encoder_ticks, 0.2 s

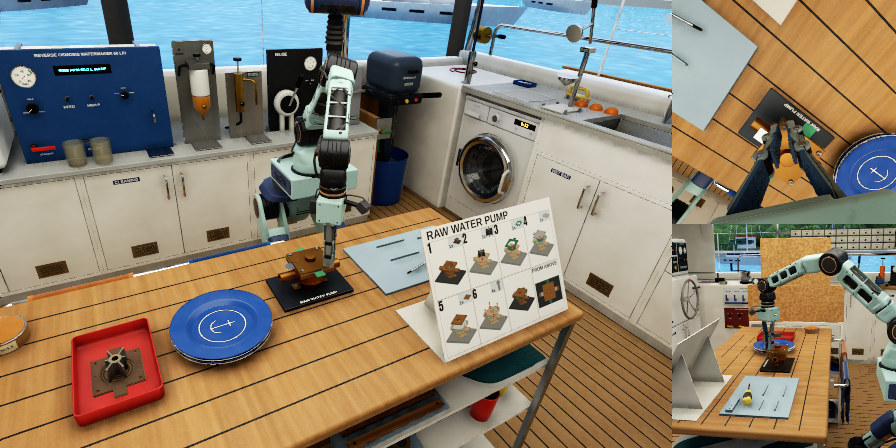R joints 7 42 -23 75 16 67 96, 581 -206 113, 0 0 -100, 80 -60 0, 12. Torso joints 237. Base. Camera 1389 -648 745, -75 43 -50, 47 88 5
2125,2521,1791,2898,2231,2809,3141,12,237,0,0,2048

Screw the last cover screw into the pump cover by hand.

2180,2514,1884,2898,2171,2796,2838,13,238,0,0,2048
